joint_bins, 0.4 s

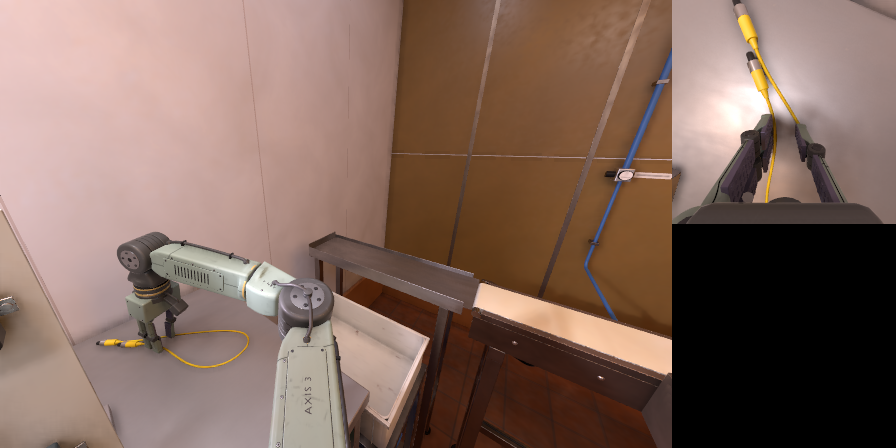R joints 24 101 -81 79 98 -91 7, 811 201 902, 11 13 -99, 77 -64 0, 29. Torso joints 583. Base. Head -22 19. Camera 242 -35 1355, 87 -36 -33, -38 -92 0

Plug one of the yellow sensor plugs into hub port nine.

121 123 132 110 130 122 64 62 128 128 128 128 128 128
